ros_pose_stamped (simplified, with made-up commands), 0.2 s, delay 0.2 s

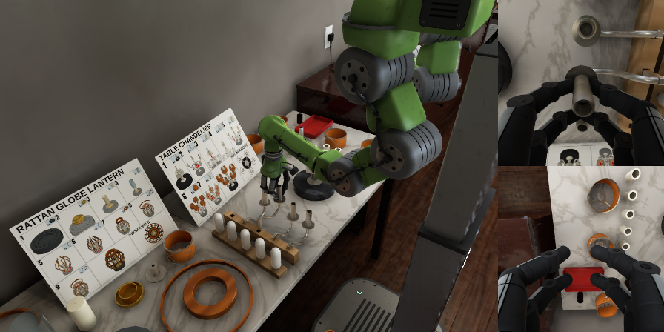R 393 -509 328, 0 0 -100, 0 100 0, 22, tips 18 -19 147, 18 19 147, -18 19 147, -18 -19 147. L 400 126 135, 0 0 -100, 0 100 0, 14, tips 18 16 147, 18 -14 147, -18 -6 146, -18 6 146. Base. Camera -187 847 923, 57 -58 -58, -75 -65 -8
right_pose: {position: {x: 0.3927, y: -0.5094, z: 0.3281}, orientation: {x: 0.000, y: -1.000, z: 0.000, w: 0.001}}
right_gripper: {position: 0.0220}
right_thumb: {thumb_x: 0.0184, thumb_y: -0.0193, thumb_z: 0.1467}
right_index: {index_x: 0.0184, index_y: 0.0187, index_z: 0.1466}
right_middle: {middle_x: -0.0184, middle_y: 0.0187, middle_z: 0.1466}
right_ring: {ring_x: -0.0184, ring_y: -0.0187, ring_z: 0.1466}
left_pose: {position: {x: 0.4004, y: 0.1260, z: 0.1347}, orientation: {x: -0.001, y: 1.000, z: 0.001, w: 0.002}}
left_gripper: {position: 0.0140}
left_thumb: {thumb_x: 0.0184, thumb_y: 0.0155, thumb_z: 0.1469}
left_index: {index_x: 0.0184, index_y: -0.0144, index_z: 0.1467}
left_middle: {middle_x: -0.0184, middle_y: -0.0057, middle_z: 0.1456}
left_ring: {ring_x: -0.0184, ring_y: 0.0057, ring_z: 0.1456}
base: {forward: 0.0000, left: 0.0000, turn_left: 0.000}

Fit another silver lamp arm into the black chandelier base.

right_pose: {position: {x: 0.3929, y: -0.5096, z: 0.3279}, orientation: {x: 0.000, y: -1.000, z: 0.000, w: 0.001}}
right_gripper: {position: 0.0219}
right_thumb: {thumb_x: 0.0184, thumb_y: -0.0195, thumb_z: 0.1463}
right_index: {index_x: 0.0184, index_y: 0.0186, index_z: 0.1467}
right_middle: {middle_x: -0.0184, middle_y: 0.0186, middle_z: 0.1467}
right_ring: {ring_x: -0.0184, ring_y: -0.0186, ring_z: 0.1468}
left_pose: {position: {x: 0.3750, y: 0.0544, z: 0.1743}, orientation: {x: 0.026, y: 1.000, z: 0.001, w: 0.000}}
left_gripper: {position: 0.0000}
left_thumb: {thumb_x: 0.0184, thumb_y: -0.0013, thumb_z: 0.1392}
left_index: {index_x: 0.0184, index_y: 0.0076, index_z: 0.1361}
left_middle: {middle_x: -0.0184, middle_y: 0.0145, middle_z: 0.1346}
left_ring: {ring_x: -0.0184, ring_y: -0.0145, ring_z: 0.1346}
base: {forward: 0.0000, left: -0.0001, turn_left: 0.000}
